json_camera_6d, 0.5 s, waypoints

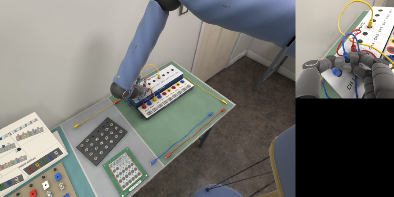R -62 -71 1102, 9 -14 99, 93 38 -3, 0, tips 0 -11 160, 15 16 163, -15 -1 157. Base. Camera 921, -4 -61 -79
{"arm": {"position": [-0.062, -0.071, 1.102], "rotation": [0.370, -0.914, -0.166, 0.925, 0.379, -0.026], "gripper": 0.000, "thumb": [0.000, -0.011, 0.160], "index": [0.015, 0.016, 0.163], "middle": [-0.015, -0.001, 0.157]}, "base": [0.000, 0.000, 0.000]}

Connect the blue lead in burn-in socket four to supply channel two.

{"arm": {"position": [-0.064, -0.065, 1.100], "rotation": [0.345, -0.930, -0.130, 0.932, 0.356, -0.075], "gripper": 0.000, "thumb": [0.000, 0.011, 0.143], "index": [0.015, -0.009, 0.149], "middle": [-0.015, -0.010, 0.150]}, "base": [0.000, 0.000, 0.000]}
